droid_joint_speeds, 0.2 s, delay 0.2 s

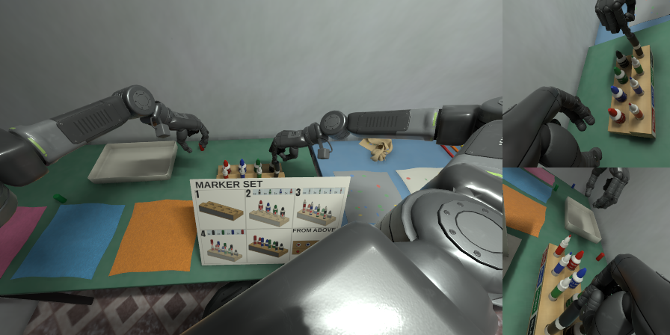R joints 88 86 -116 108 127 -23 -55, 391 -338 160, 12 19 -97, 71 67 22, 0, tips 21 44 80, 17 52 125, 6 44 75, -10 41 66, -22 39 60. L joints 91 4 -103 58 121 -48 -39, 532 -105 224, 0 0 -100, -14 99 0, 30, tips 15 -24 124, 24 -70 126, 7 -69 126, -10 -40 66, -21 -39 59. Torso joints 395. Base. Head -30 52. Camera 55 -39 680, 53 -31 -79, -50 -87 0

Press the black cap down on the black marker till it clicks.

[-0.02, -0.01, 0.00, -0.01, 0.03, 0.02, -0.04, 1.00, 0.000, 0.000, 0.000, 0.000, -0.005, 0.000, 0.000, 0.000, 0.000, 0.000, 0.000, 0.000, 0.000, 0.000, 0.000, 0.00, 0.00, 0.00, 0.00, 0.00, 0.00, 0.00, 0.68, 0.000, 0.000, 0.000, 0.000, 0.000, 0.000, 0.000, 0.000, 0.000, 0.000, 0.000, 0.000, 0.000, 0.000, 0.000, 0.000, 0.000, 0.000, 0.00, 0.00, 0.00]
